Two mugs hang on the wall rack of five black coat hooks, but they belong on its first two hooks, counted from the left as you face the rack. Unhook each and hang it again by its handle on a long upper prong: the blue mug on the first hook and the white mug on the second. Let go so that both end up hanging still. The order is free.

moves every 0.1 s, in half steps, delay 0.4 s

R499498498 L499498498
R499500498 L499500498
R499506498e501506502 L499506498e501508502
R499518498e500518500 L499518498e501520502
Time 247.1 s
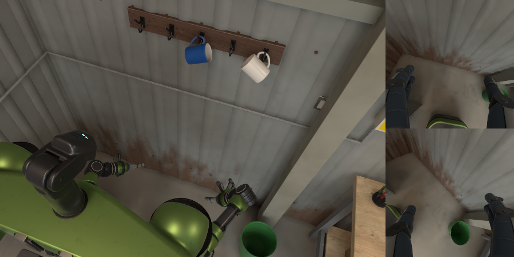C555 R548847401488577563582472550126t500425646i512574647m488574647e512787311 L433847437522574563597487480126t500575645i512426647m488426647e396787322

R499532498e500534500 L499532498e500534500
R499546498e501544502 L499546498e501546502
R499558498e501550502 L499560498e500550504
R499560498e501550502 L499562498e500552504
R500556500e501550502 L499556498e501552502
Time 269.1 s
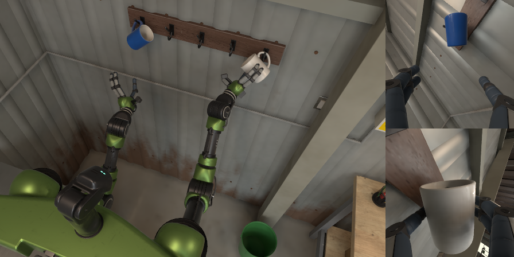C555 R574713478566440545496437422068t500458645i512544647m488543647e520788372 L435745487484454587554570546112t500566645i512436647m488437647e411817371

R484442459496498502500
R469446459501494508500
R454452466505488515500
R444462477509480525500
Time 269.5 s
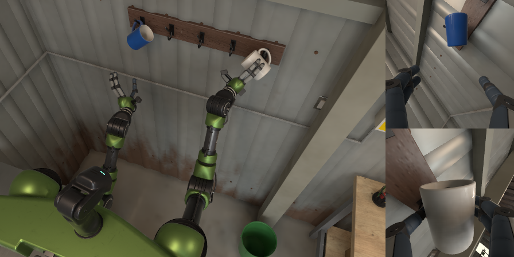C555 R573705473568447551498429430068t500458645i512543647m488543647e520784375 L435745487484454587554570546112t500566645i512436647m488437647e411817371

R442470487511474530500
R438478494513470534500
R440482498513470534500
R439486501511468535500
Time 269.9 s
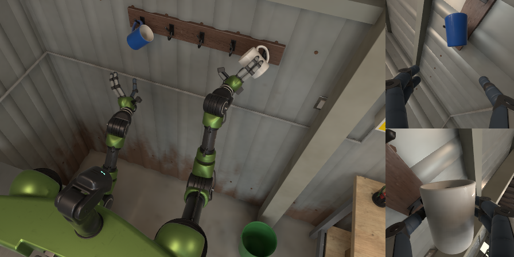C555 R566697468569452555508431429068t500458645i512543647m488543647e518782376 L435745487484454587554570546112t500566645i512436647m488437647e411817371

R440486503511468535500
R440486503512468536500
R441488504514468536500
R440490507511470535500
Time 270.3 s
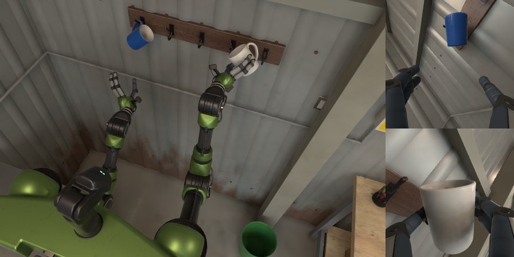C555 R556694468567462564535440428068t500458645i512543647m488543647e516780378 L435745487484454587554570546112t500566645i512436647m488437647e411817371

R440490509511470535500
R440490509511468535500
R443492510514468536500
R443492510514468536500
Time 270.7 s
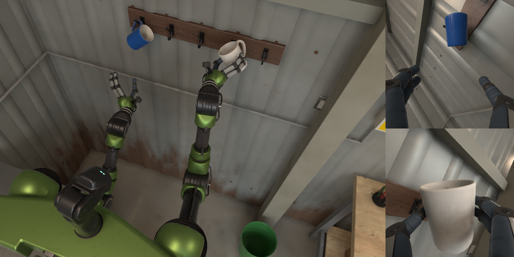C555 R545693470561471574560456433068t500458645i512543647m488543647e515779379 L435745487484454587554570546112t500566645i512436647m488437647e411817371

R442494513511468535500
R442494513511468535500
R442494513511468535500
R443496514512470536500
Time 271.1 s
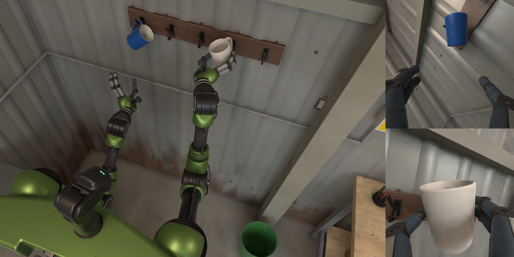C555 R535692472552478582579475444068t500458645i512543647m488543647e514778380 L435745487484454587554570546112t500566645i512436647m488437647e411817371

R443496514514470536500
R443496514514470536500
R446498515513468534500
R446498515511468535500
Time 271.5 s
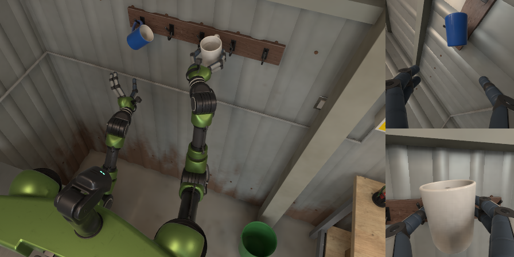C555 R524692475540482590591497459068t500458645i512544647m488543647e513778380 L435745487484454587554570546112t500566645i512436647m488437647e411817371

R446498517511468535500
R445498518512468536500
R445498518512468536500
R445500520512470536500
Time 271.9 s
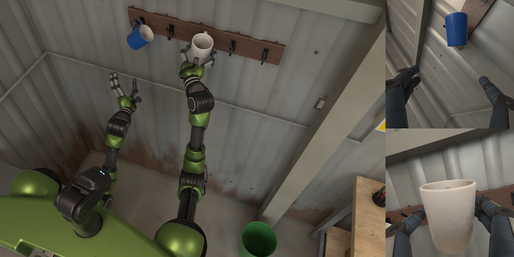C555 R514692479527483595595519477068t500458645i512544647m488543647e511780379 L434745487484454587554570546112t500566645i512436647m488437647e411817371

R445500520514470536500
R446502522513470534500
R446502522513468534500
R449504523512468536500
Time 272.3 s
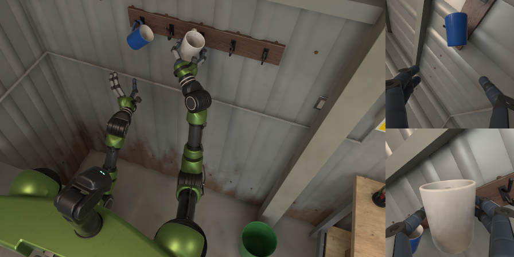C555 R504692483512480597591541497068t500458645i512544647m488543647e509781379 L434745487484454587554570546112t500566645i512436647m488437647e411817371

R450504525512468536500
R449506527512470536500
R449506529511470535500
R452508530511470535500
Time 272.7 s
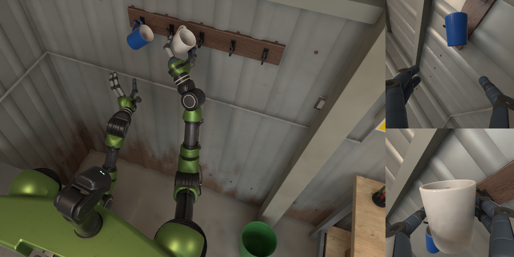C555 R494693487499474597579558517068t500458645i512544647m488543647e506781379 L434745487484454587554570546112t500566645i512436647m488437647e411817371

R456508528510472533500
R465508529509480525500
R472508526505488517500
R482504514504494509500
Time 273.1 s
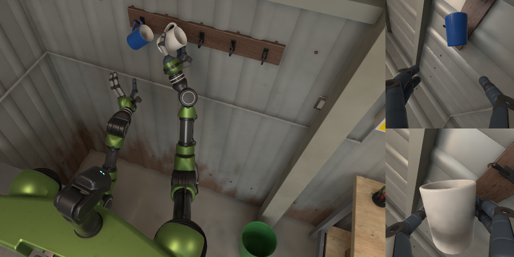C555 R485694493487467593561572534068t500459645i512544647m488543647e502780380 L434745487484454587554570546112t500566645i512436647m488437647e411817371

hold
hold
R500496496
hold
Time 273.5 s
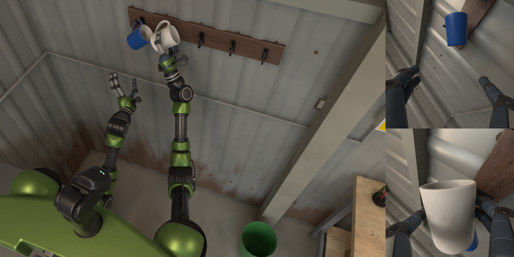C555 R480696498483461591548577542068t500459645i512544647m488543646e499777381 L434745487484454587554570546112t500566645i512436647m488437647e411817371

hold
R507512510496504502500
R512526523495508504500
R513536529495508504500
R513538529
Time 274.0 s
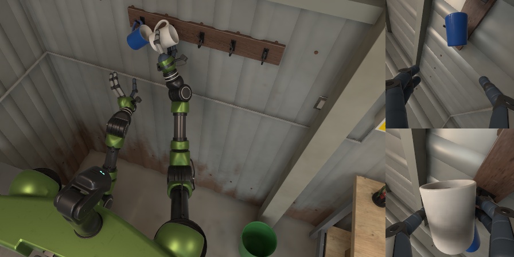C555 R479696499483461590548577542068t500459645i512544647m488543646e499776381 L434745487484454587554570546112t500566645i512436647m488437647e411817371

R511534526
R512532521
R508530518505500498500
R506530515511500495500
